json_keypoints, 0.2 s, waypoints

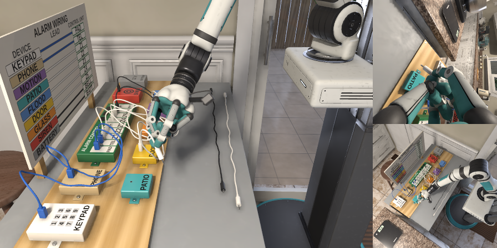R 555 372 1004, 33 76 -56, 94 -25 22, 17, tips 0 32 87, 5 -4 143, -5 -9 126, -6 4 142, 18 4 103. Base. Camera 459 944 1377, 4 -87 -49, -100 -4 -1
{"arm": {"points": [515.2, 280.6, 1071.0, 537.6, 376.4, 999.8, 572.7, 367.0, 1008.0], "thumb": [0.0, 31.8, 87.3], "index": [5.4, -4.3, 142.6], "middle": [-5.4, -9.0, 126.5], "ring": [-6.5, 4.0, 142.3], "little": [18.0, 4.4, 103.3]}, "base": [0.0, 0.0, 0.000]}

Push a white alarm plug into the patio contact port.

{"arm": {"points": [539.7, 270.6, 1059.6, 568.7, 363.0, 986.0, 604.2, 358.6, 1005.9], "thumb": [0.0, 27.8, 100.1], "index": [-6.6, 3.2, 132.8], "middle": [-12.3, -17.1, 112.4], "ring": [4.6, -4.0, 132.5], "little": [19.8, 6.4, 93.3]}}
